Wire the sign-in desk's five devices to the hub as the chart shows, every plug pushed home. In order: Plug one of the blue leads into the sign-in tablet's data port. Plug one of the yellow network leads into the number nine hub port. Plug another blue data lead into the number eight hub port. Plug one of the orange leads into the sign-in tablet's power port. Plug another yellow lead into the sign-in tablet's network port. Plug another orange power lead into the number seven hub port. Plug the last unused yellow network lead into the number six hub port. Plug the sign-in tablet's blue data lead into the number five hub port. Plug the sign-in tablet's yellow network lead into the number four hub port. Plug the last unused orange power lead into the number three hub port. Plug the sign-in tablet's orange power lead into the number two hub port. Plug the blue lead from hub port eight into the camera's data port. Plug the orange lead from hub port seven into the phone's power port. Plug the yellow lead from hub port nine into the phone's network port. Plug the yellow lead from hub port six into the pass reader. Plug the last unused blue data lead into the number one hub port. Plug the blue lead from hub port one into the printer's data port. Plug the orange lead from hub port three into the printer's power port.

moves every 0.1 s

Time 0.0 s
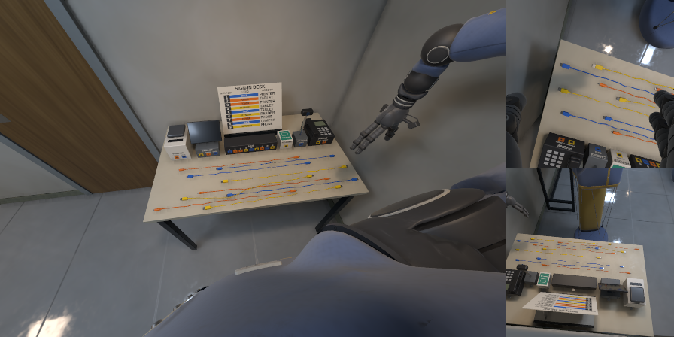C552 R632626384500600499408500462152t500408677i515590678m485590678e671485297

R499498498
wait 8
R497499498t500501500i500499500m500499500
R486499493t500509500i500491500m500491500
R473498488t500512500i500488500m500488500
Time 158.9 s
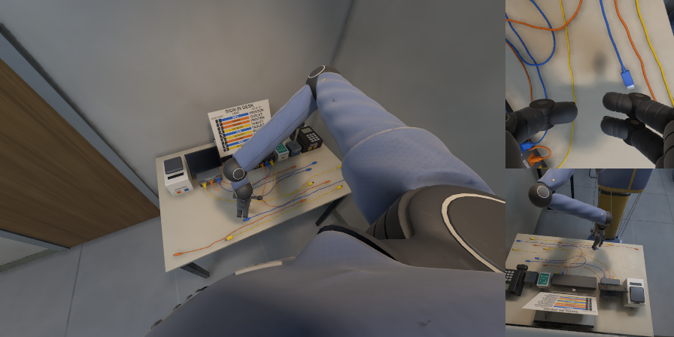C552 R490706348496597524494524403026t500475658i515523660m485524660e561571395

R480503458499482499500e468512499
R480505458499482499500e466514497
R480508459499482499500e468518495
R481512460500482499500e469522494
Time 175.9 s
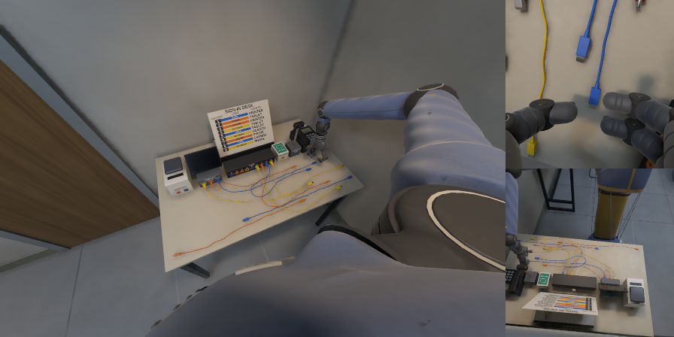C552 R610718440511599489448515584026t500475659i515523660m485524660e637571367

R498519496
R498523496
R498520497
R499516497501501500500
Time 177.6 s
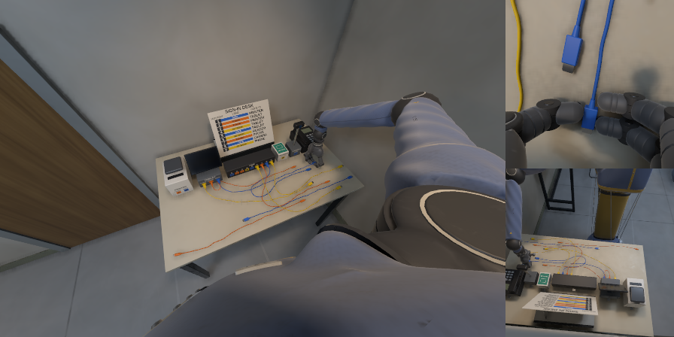C552 R609732440510599490449514585013t500482659i515517659m485517660e632579368

Rt500503500i500497502m500495501
Rt500499500i500497502m500501501
Ri500497501
Ri500496501
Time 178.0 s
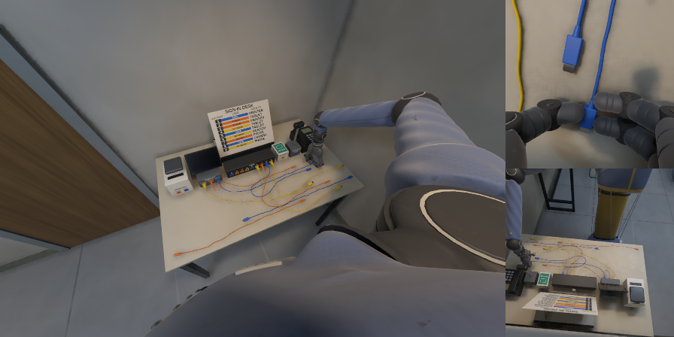C552 R610733440511599490449514585010t500482659i515513659m485515660e632579368

Ri500496501m500501500
hold
Rt500504498i500499500m500498499
Rt500505498
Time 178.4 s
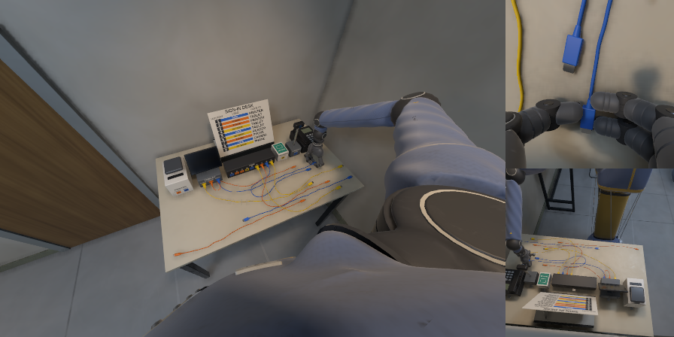C552 R609733440511599490449514585009t500481659i515510659m485515659e632579368

Rt500505498m500497500
Rt500505498i500499500m500497499
Rm500496499
Rt500506497i500498499
Ri500497499
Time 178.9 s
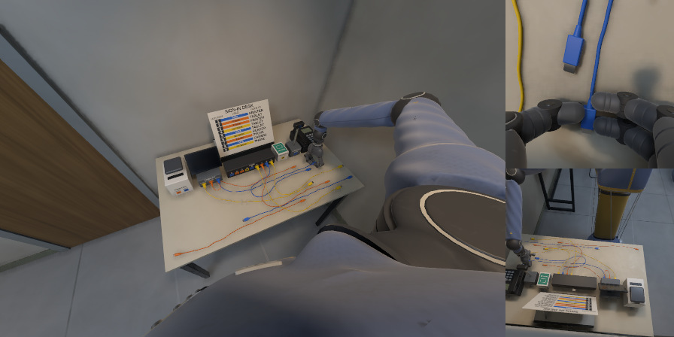C552 R610733440511599490449514585008t500483658i515511659m485515659e632579368

hold
Rt500507497i500496499m500495498
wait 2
R500497498t500508496i500495498m500493498
R500492498
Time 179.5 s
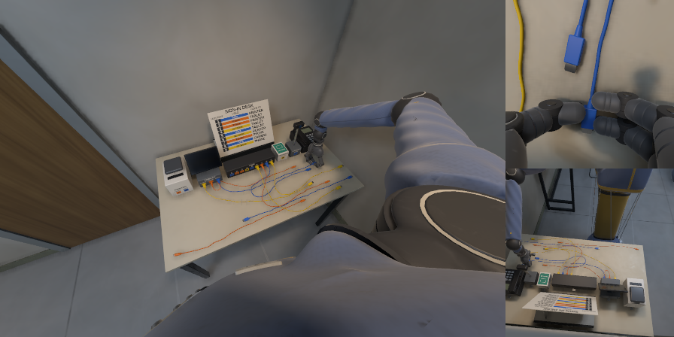C552 R610732439511599490449514585007t500484658i515511659m485515660e632579368

R499485498t500509496i500493497m500492497
R499478499
R499473499t500510495i500492496m500490495
R499473498
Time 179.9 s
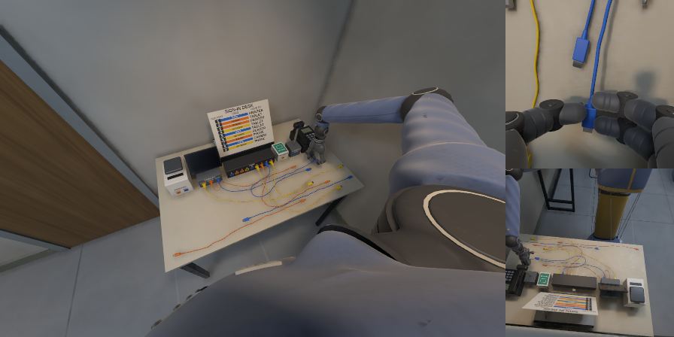C552 R609723439511599490449514585007t500484659i515511660m485516661e636574366

R499482499t500511494i500491495m500489495
hold
Rt500512493i500490494m500488494
hold
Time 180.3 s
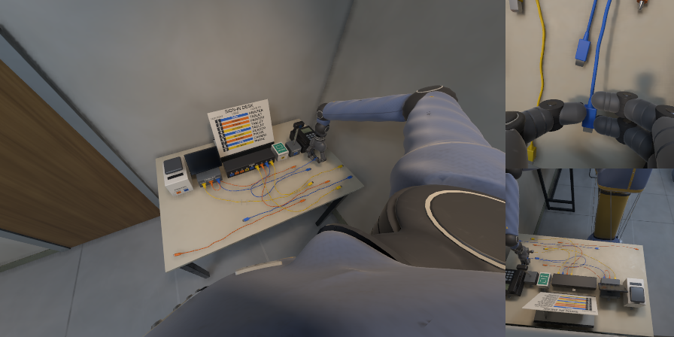C552 R609721439511599490449514585006t500484659i515511660m485516661e637573366

Rt500513492m500487493
R497495497500498500500i500489493
R491487495500495500500
R483478493500491499500t500514491i500488493m500486493
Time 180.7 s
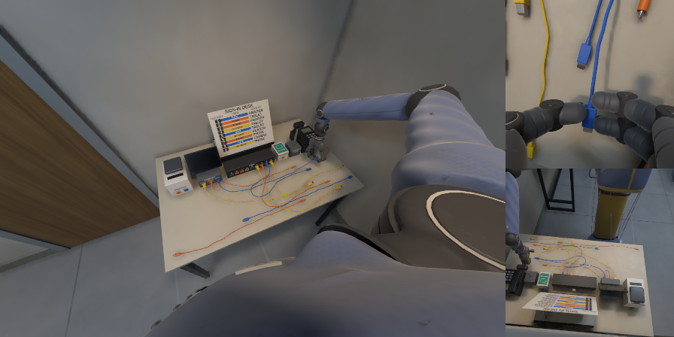C553 R608719438511599490446514583006t500484659i515511660m485516661e638571366

R475473491500488499500e498487504
R468471490500485500500t500515490m500485492
R462473487499484500500t500516490i500487492
R458477485499483499500
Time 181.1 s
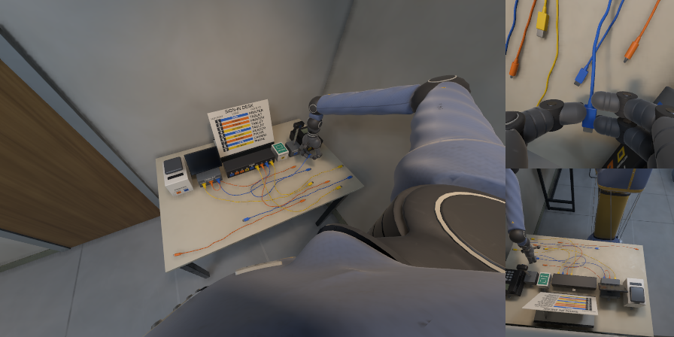C552 R592706434514599493427515567006t500485659i515511661m485516661e639565366

R455483485500483499500
R453489484500483500500t500517489i500486491m500484491e485496512
R451494483499483500500
R452497483499483500500
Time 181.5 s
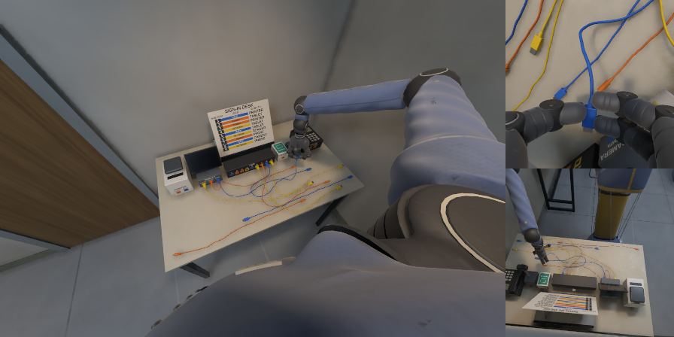C552 R572702427516599498412515546006t500485659i515511661m485516661e633563371

R452498483500483500500
R452498483500483500500e474503516
R452498483500483500500e473502516
R452498483500483500500e473503515
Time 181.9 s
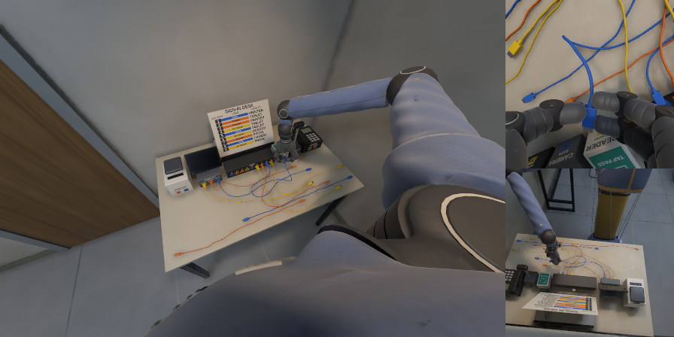C552 R554702422516599501404515525006t500485659i515511661m485516661e623564377

R452500482500483500500e471505515
R452500483500483500500e469505515
R453502483500483500500e469506514
R454506483500482500500e468509513
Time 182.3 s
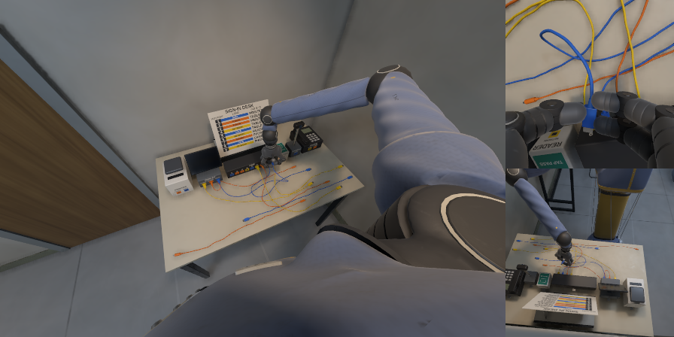C552 R531704414516599506401516496006t500485659i515511661m485516661e610565383

R455514484500482500500e467512512
R459521486500483501500e467515510
R466528489501484501500
R474532492501485500500
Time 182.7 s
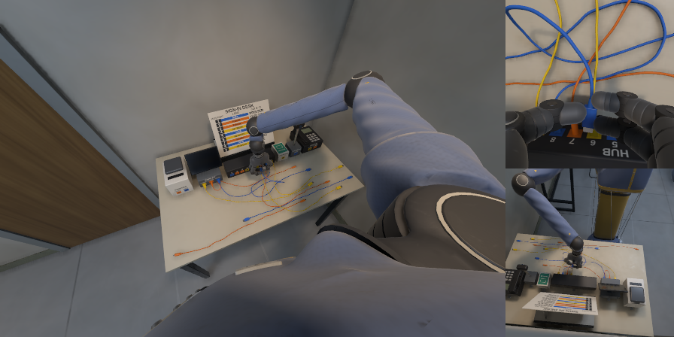C552 R515715409514599510406516471006t500485659i515511661m485516661e596571388

R479531497501487500500
R482526502500489501500
R485518508
R489511512501498501500
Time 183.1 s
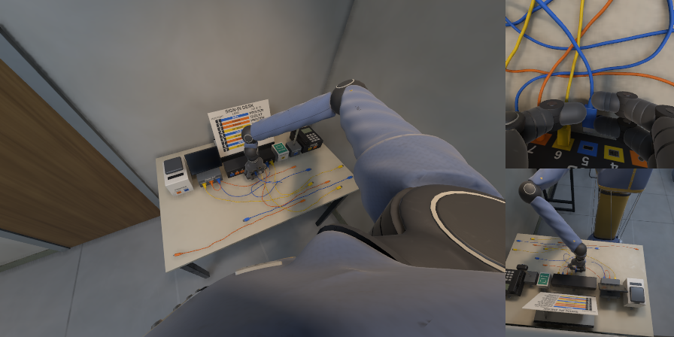C552 R508726411512599511410516459006t500485659i515511661m485516661e587579389

R492505512
R495500509e492500502
R497498504
R498498500
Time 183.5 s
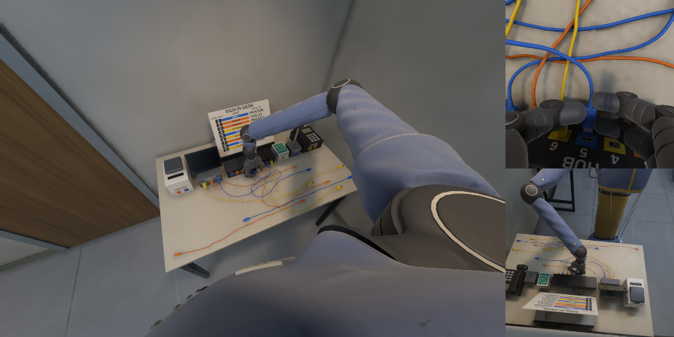C553 R506726415512599512410516459006t500485659i515511661m485516661e583579390

hold
hold
hold
hold
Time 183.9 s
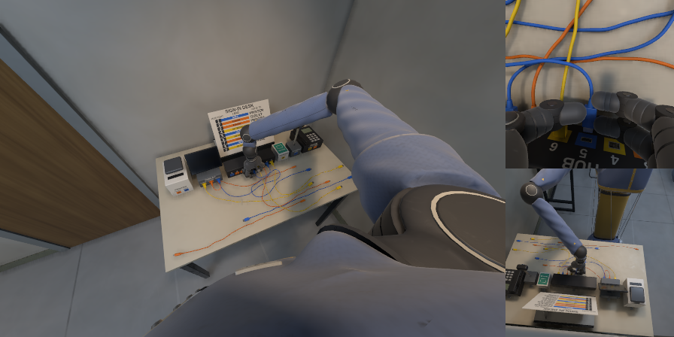C552 R506727415512599512410516459006t500485659i515511661m485516661e584579390

hold
hold
R499498501
R498498504501501500500
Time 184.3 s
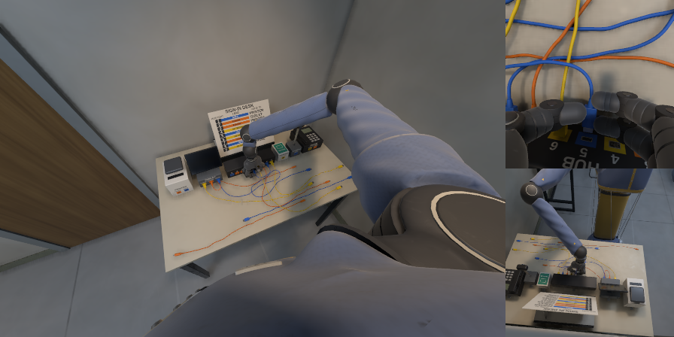C552 R506726416512599512410516459006t500485659i515511661m485516661e583579390

R497498505
R497499504
R497498503
R498498502
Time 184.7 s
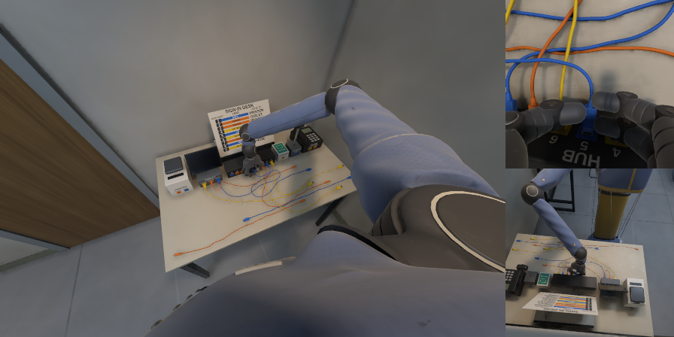C552 R505727418512599513410516459006t500485659i515511661m485516661e582579390

R499498502
R499499502
R498499502
hold
hold
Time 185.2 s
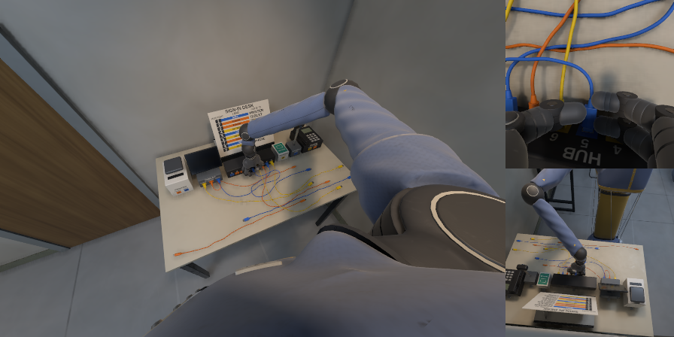C552 R505727419512598513410516459006t500485659i515511661m485516661e582579391

R498498502
R497498504
R497498506
R496498507
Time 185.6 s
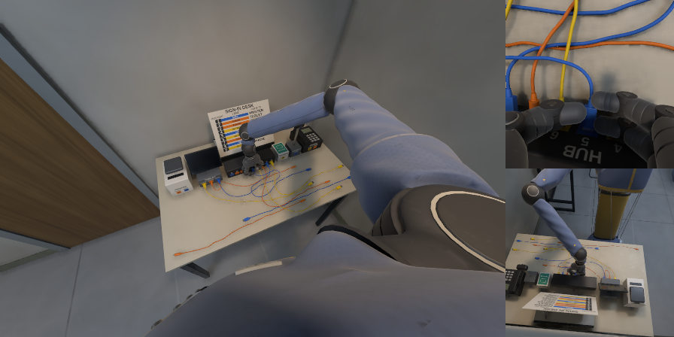C552 R504727420512599513410516459006t500485659i515511661m485516661e581579391

R495498508
R495498508
hold
hold
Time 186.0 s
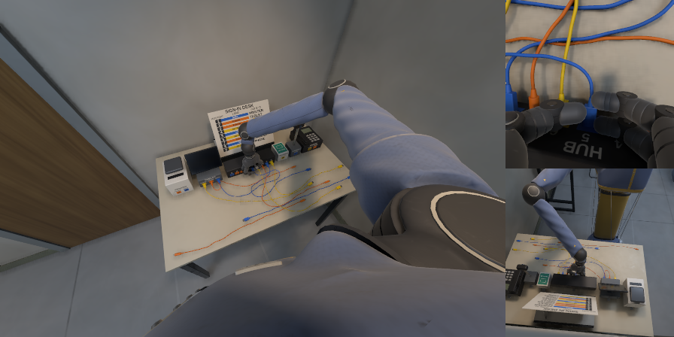C552 R504726421512598513410516459006t500485658i515511661m485516661e580580391

R498498502
R500498498
hold
hold
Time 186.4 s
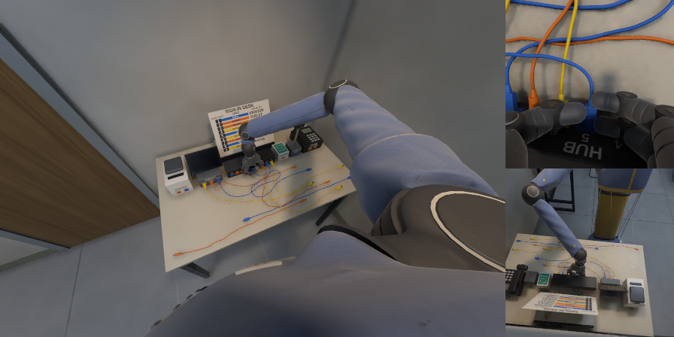C553 R504726420512598513410516459006t500485659i515511661m485516661e581579390

R499498498
hold
Rt500518489i500485491m500483491
Rt500512492i500491493m500488493
Rt500501498i500502497m500498497
Rt500493500i500510499m500505499
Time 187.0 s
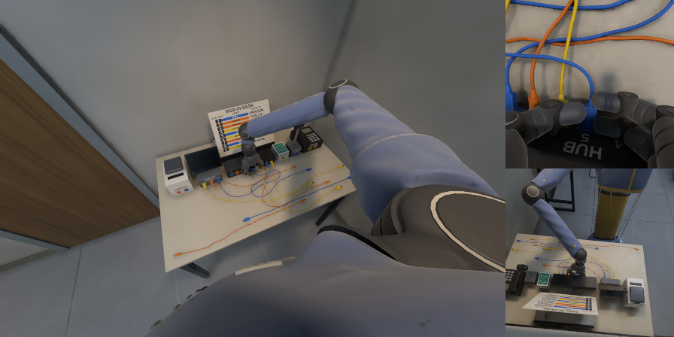C553 R504726420512598513410516459007t500484658i515512659m485516660e581579390

Rt500492500i500511499m500506499
Rt500492501i500509501m500507500
Ri500504501m500503501
hold
hold
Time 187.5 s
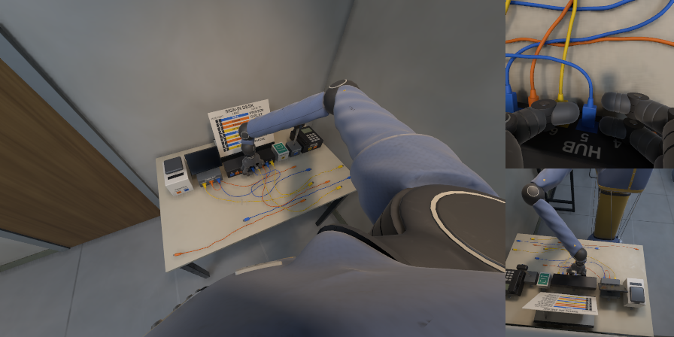C552 R504726420512598513410516459023t500477658i515522660m485522661e581579391

Rm500499500
Ri500499500
R499499499
Rt500499502
R499499498
hold
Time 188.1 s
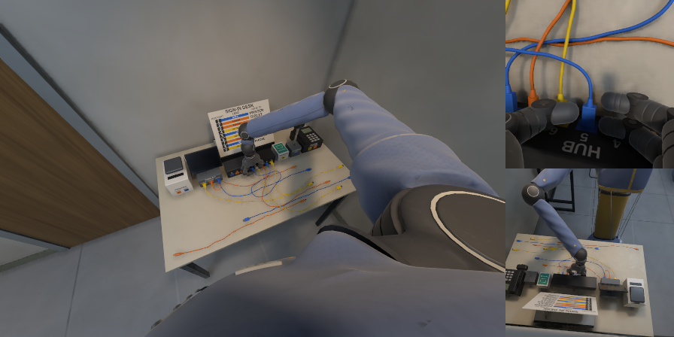C552 R504726420512598513410516459023t500476659i515521660m485521661e581579391

R499496499
R500491498
R501485495t500501500
R503480491t500501499
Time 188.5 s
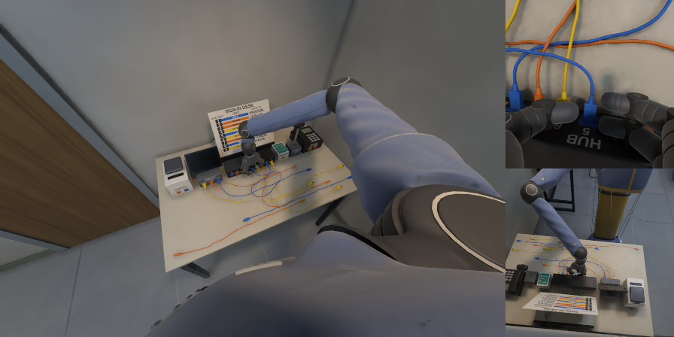C553 R504723419512598513410516459023t500476660i515521660m485521661e582578390

R505475484e512486500
R507474480e512484500
R505482486e510492499
R501493494e504500499
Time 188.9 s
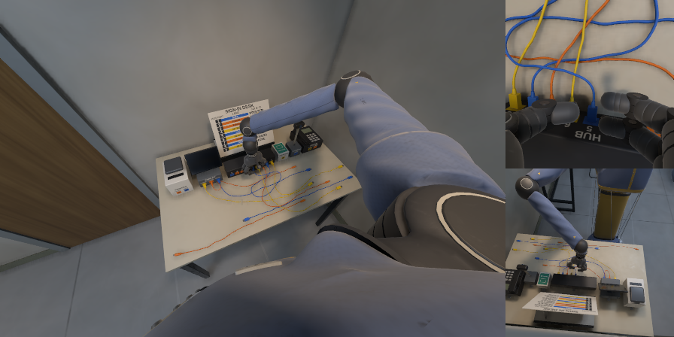C552 R507714413511598513410516460022t500477659i515521660m485521661e588572391

Re499502500
hold
hold
hold
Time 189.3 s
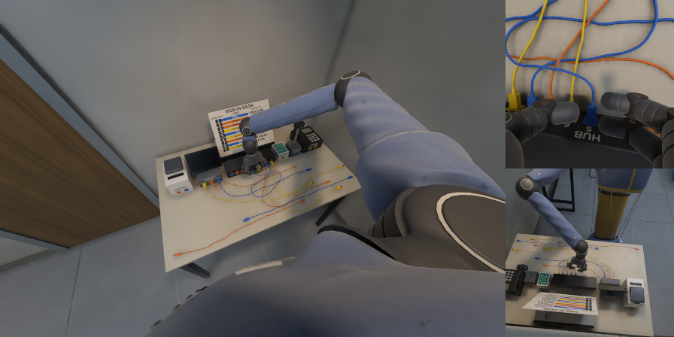C553 R507714413512598513410516459022t500477659i515521660m485521661e588572390

R511493494500501500500t500498500i500502500m500502500
R523487489500504500500
R531484487500510499500
R534485487500515499500
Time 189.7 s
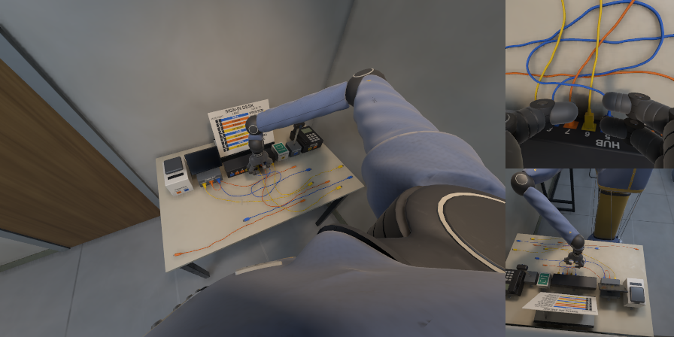C552 R517709409513598512406516469026t500475659i515523660m485523661e596570388

R537487488500518499500e528493491
R539490489499519499500
R539492490499518499500
R540494490499518498500
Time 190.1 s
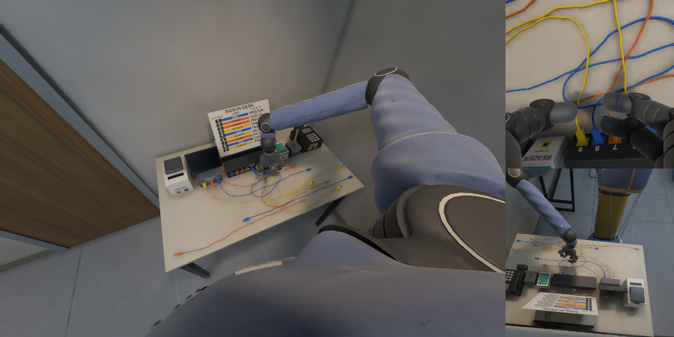C552 R532706405516598508402517492026t500475659i515523660m485523661e610567383

R540496492499518498500
R540498493499518499500e528497486
R541499493499518499500
R541499493499518499500
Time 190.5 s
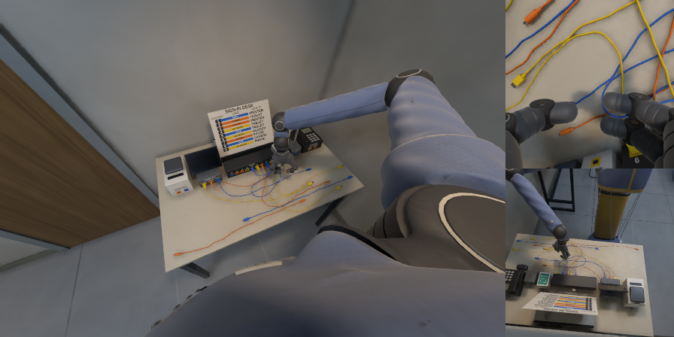C552 R552705402519598501404519523026t500475659i515523660m485523661e623566377

R541500493499518499500
R541500493499518499500
R541502493499518499500e526498482
R541505494499518499500
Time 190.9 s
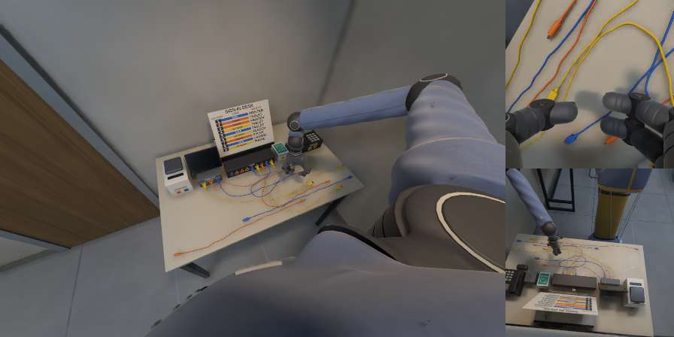C552 R570707399520598494414520548026t500475659i515523660m485523661e635566369

R540508494499518499500
R538511493499518499500
R535514493500517500500
R531516493500516500500
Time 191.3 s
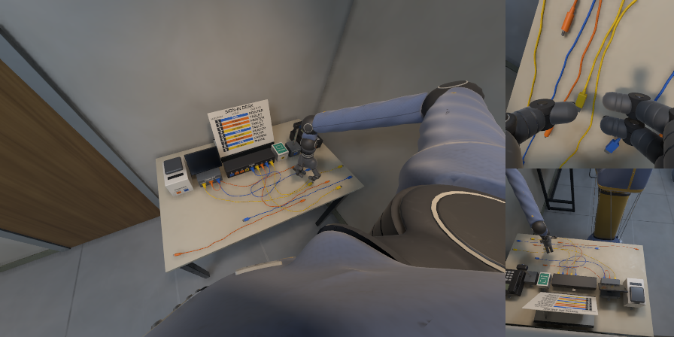C552 R586713397518598488430521568026t500475659i515523660m485523661e645567361

R527516493499514500500
R520513495500511500500
R511507497500506500500
R503501499500502500500
